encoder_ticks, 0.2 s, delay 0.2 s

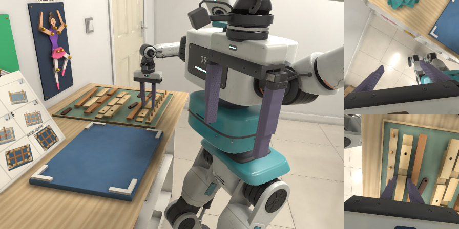R joints 98 139 -105 137 -101 88 -52, 129 -483 36, 0 0 -100, 77 -63 0, 39. L joints 5 126 23 118 135 -94 36, 300 322 313, 0 0 -100, 0 -100 0, 128. Torso joints 321. Base. Camera 602 649 537, -43 -80 -41, -89 46 3
3162,3632,854,3610,896,3051,1461,39,2110,3486,2307,3396,3587,980,2458,128,321,0,0,2048

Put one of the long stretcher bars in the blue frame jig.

3160,3631,840,3607,885,3038,1461,0,2110,3486,2308,3395,3587,980,2458,128,321,0,0,2048
